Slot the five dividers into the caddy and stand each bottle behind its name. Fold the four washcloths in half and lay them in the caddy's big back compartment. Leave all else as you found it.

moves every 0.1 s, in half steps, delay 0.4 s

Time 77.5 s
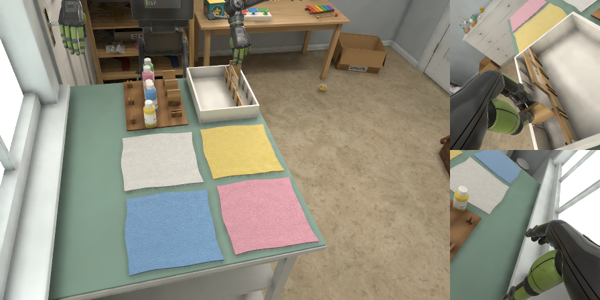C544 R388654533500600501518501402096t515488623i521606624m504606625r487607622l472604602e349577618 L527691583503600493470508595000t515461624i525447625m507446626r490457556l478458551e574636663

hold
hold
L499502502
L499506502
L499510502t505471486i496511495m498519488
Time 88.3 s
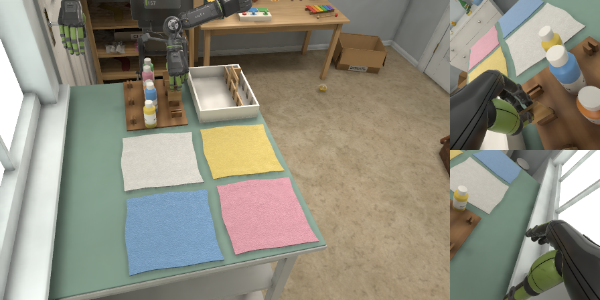C544 R388654533501600501518501402096t515488623i521606624m504606625r487607622l472604602e349576619 L466694535500600500477500597000t515461624i523446625m504446625r490459557l478458552e526628597

L522456510500498500500
L534458519e528474521
L547464528498498499500
L559470537496496499500
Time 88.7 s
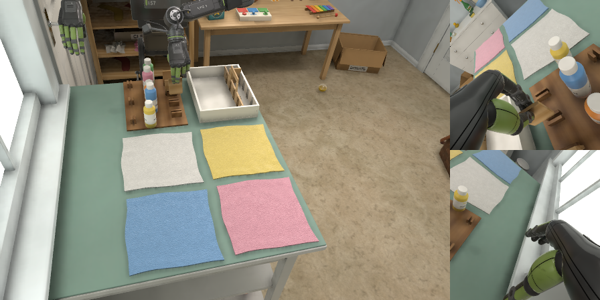C544 R388654533501600501518501402096t515488623i521606624m504606625r487607622l472604602e349576619 L468686536500600500477500597000t515461624i521446625m509447625r490457556l478458551e528625599

L565472543496496499500
L568472546496498499500
L570474547496498499500e558488556
L570474547496496499500
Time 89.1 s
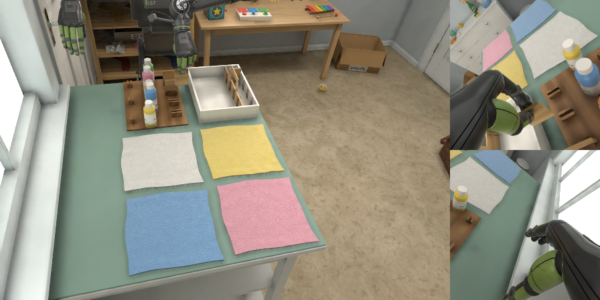C544 R388654533501600501518501402096t515488623i521606624m504606625r487607622l472604602e349576619 L476677540500600499475501597000t514461624i521447625m509447625r490457556l478458551e538619605

L568474546499496497500t504470485i499515492m496514492
L569476544499496497500
L568478542496498499500
L565482539498498499500
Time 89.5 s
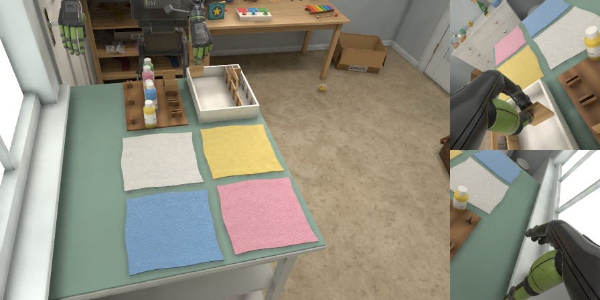C544 R388654533501600501518501402096t515488623i521606624m504606625r487607622l472604602e349576618 L489672548501600496473504596000t514461624i521447625m509447625r490457556l478458551e548618614

L562488533
L562492527e533510561
L559496524e528514557
L558498523e526518556
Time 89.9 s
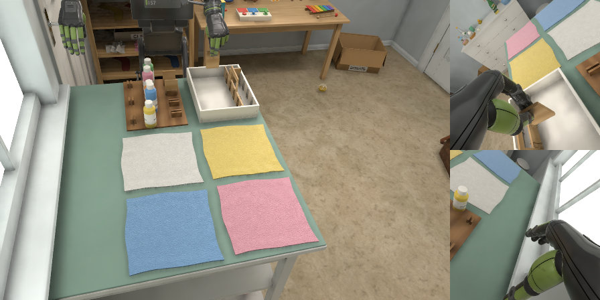C544 R388654533501600501518501402096t515488623i521606624m504606625r487607622l472604602e349576618 L504667557503600493471507595000t514461624i522447625m509446625r490457556l478458551e559618628

L558498521e522516555
L556498521t505470485i498514493m496515491
L548502520
L537506516
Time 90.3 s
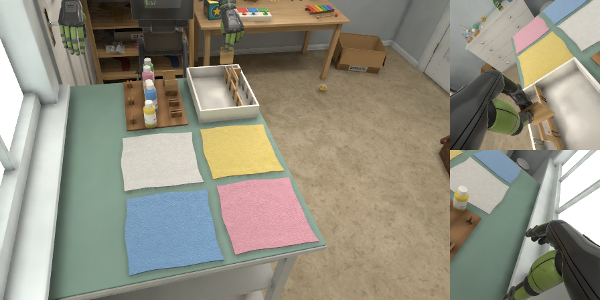C544 R388654533500600501518501402096t515488623i521606624m504606625r487607622l472604602e349576618 L517665563503600493470507595000t514461624i522447625m509446625r490457556l478458551e567621641

L522508510t505471486i499516493m499514493
L511512506
L501516503
L499520502498498499500
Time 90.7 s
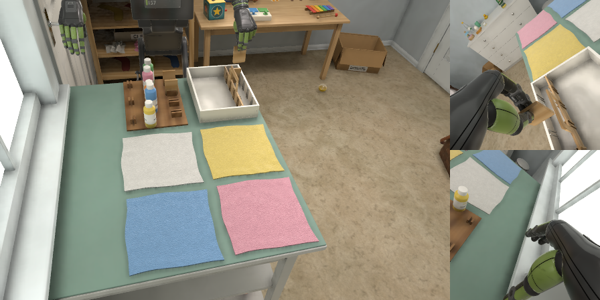C544 R388654533500600501518501402096t515488623i521606624m504606625r487607622l472604602e349576618 L529666567503600493470507595000t514461624i521446625m506446625r490457556l478458551e571625652

L497522501
L497526501
L497528501
L497530503
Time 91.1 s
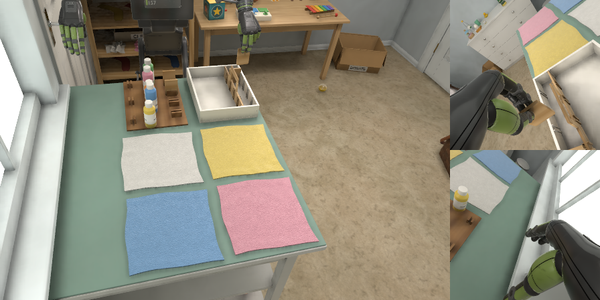C544 R388654533500600501518501402096t515488623i521606624m504606625r487607622l472604602e349576618 L533669568503600494470507595000t515461624i523446625m505446625r490457556l478458551e572628655

L497530503
L497528501
L497524501
L497520501
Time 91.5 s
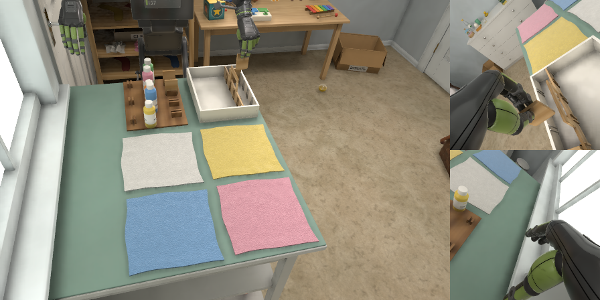C544 R388654533500600501518501402096t515488623i521606624m504606625r487607622l472604602e349576618 L532676568503600493470508595000t516461624i523446625m505447625r490457556l478458551e572630655

L499512502
L499504502
hold
hold
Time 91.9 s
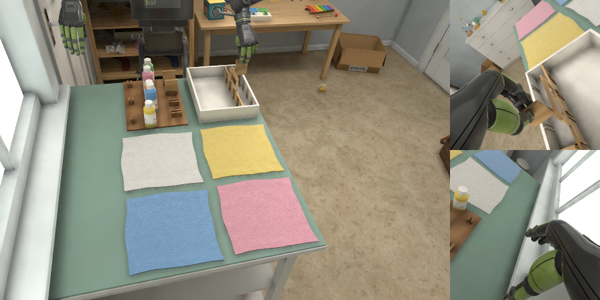C544 R388654533500600501518501402096t515488623i521606624m504606625r487607622l472604602e349576618 L532681568503600493470508595000t516461624i523446625m505447625r490457556l478458551e572632655

L499500502500504500500
L499502502501510503500t503471486i497515493
L499504504501514504500
L497504503500514506500
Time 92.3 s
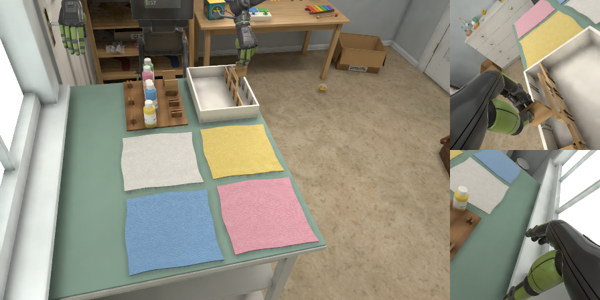C544 R388654533500600501518501402096t515488623i521606624m504606625r487607622l472604602e349576618 L532683568503600493470508595000t516461624i523446625m505447625r490457556l478458551e572632655

L497504501501512504500
L497504501501510503500
L497506501
L496506501499502502500
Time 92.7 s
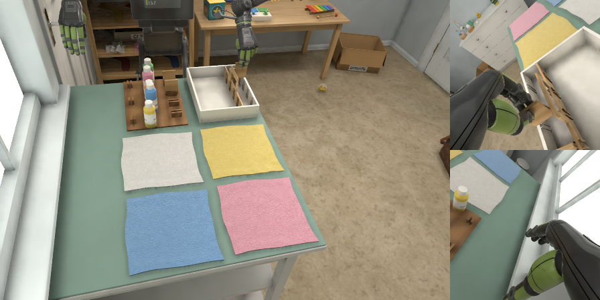C544 R388654533500600501518501402096t515488623i521606624m504606625r487607622l472604602e349576618 L532684568500600493477507597000t516461624i524446625m505446625r490457556l478458551e573633657

L496504501
L497502501
L497500501
hold
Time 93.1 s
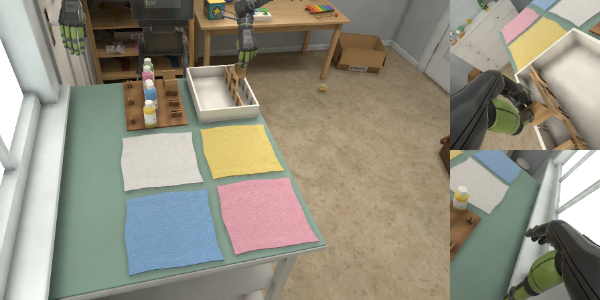C544 R388654533500600501518501402096t515488623i521606624m504606625r487607622l472604602e349576618 L531686568498600494482506598000t516461624i524446625m505446625r490457556l478458551e573634658

hold
hold
L499498502501498498500
L499500502499496497500
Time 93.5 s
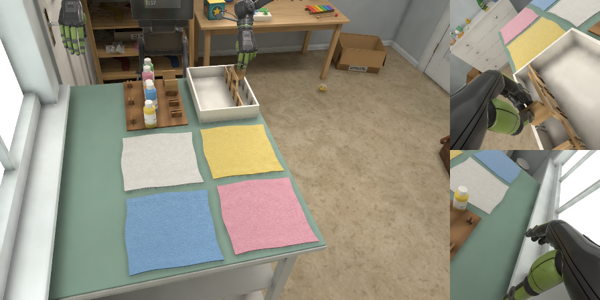C544 R388654533500600501518501402096t515488623i521606624m504606625r487607622l472604602e349576618 L531687568497600494482506598000t516461624i524446625m505446625r490457556l478458551e573634657

L497500503498496499500
L497502503t502472487m500514492
L499504502500498500500
L499508502
L497510501
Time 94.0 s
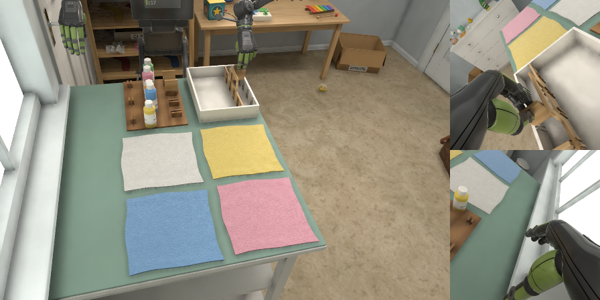C544 R388654533500600501518501402096t515488623i521606624m504606625r487607622l472604602e349576618 L531687568498600493480506598000t516461624i524446625m505446625r490457556l478458551e573634657

L497510501
L499510502
L499510504
L499508504e497492497
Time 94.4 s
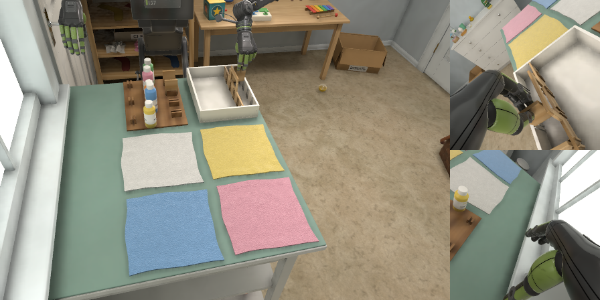C544 R388654533500600501518501402096t515488623i521606624m504606625r487607622l472604602e349576618 L531689568498600493479506598000t515461624i524446625m506446625r490457556l478458551e573634657

L497506501e498494495
L497502501
L499502502
hold
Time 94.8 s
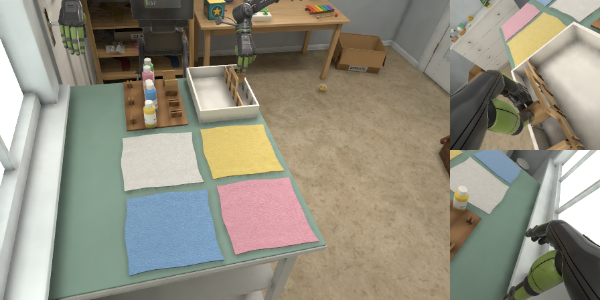C544 R389654533500600501518501402096t515488623i521606624m504606625r487607622l472604602e349577618 L531692568498600493479506598000t515461624i524446625m506447625r490457556l478458551e573634656

hold
hold
L499500502
L499506502
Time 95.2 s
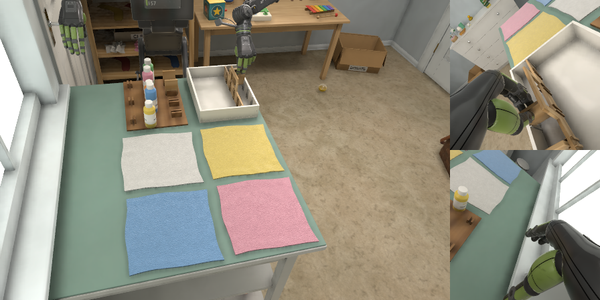C544 R388654533500600501518501402096t515488623i521606624m504606625r487607622l472604602e349577618 L531693568498600493479506598000t515461624i524446625m506447625r490457556l478458551e573634656

L499512504
L497514503
L497516501
L499516502
L499514502
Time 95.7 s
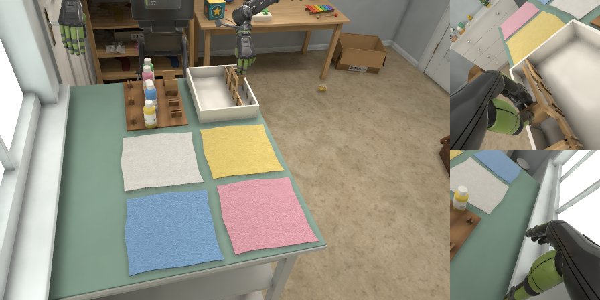C544 R388654533500600501518501402096t515488623i521606624m504606625r487607622l472604602e349577618 L531694568498600493479506598000t515461624i524446625m506447625r490457556l478458551e573635656

L499512502
L497510501
L497508501
L499506502
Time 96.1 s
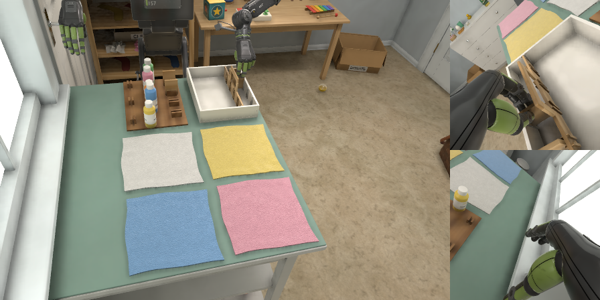C544 R388654533500600501518501402096t515488623i521606624m504606625r487607622l472604602e349577618 L531698568498600493479506598000t515461624i524446625m506447625r490457556l478458551e573636655

L499504504
L499504504501500498500
L499506502
hold
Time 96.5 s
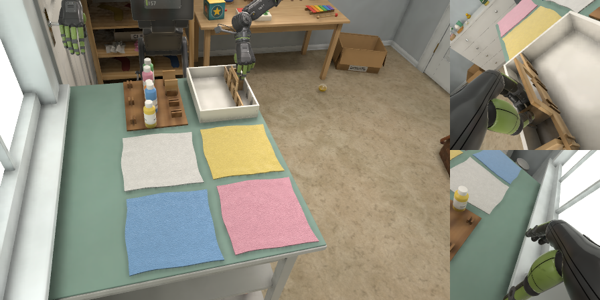C544 R388654533500600501518501402096t515488623i521606624m504606625r487607622l472604602e349577618 L531700568498600493479506598000t515461624i524446625m506447625r490457556l478458551e573637655

hold
L501502504
L501500504t501478490i497511495m500511494
L501500503t500492497i499504498m500504498
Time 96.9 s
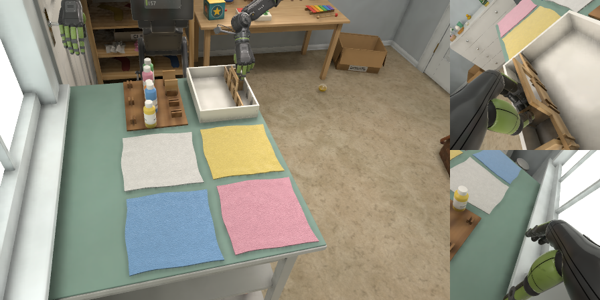C544 R388654533500600501518501402096t515488623i521606624m504606625r487607622l472604602e349577618 L530700568499600493480507598000t515461624i524446625m506447625r490457556l478458551e573637654

Lt500501500i500499500m499499500
Lt500503500i500497500m499497500
Lt500505500i500495500m500495500
Lt500509500i500490500m500490500r500502504l501502504
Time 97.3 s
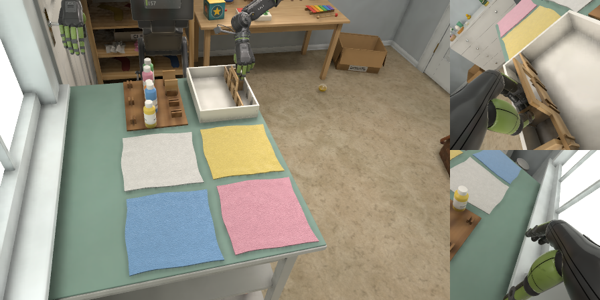C544 R388654533500600501518501402096t515488623i521606624m504606625r487607622l472604602e349577618 L530700568499600493480506598000t515461624i524446625m507446625r490457556l478458551e573637654

Lt500507500i500492500l500501503
Lm500495500r500502507l501502506
L499494502m500498500r500500504
L499478502r500500504l500500503
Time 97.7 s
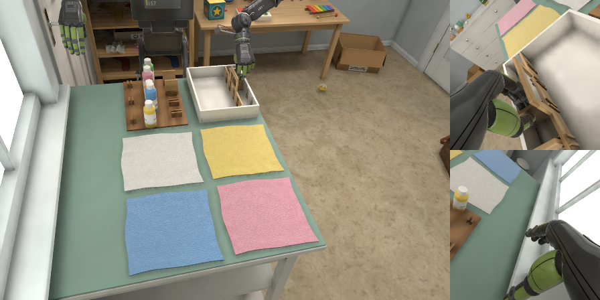C544 R388654533500600501518501402096t515488623i521606624m504606625r487607622l472604602e349577618 L531701568499600494480506598012t515467624i524440625m506440625r490457556l478459551e573637654

L499462502r500500502l500500502
L501456503r500500502l500500502
L501454503t500501500i500499500m500499500r500500502
L499446502
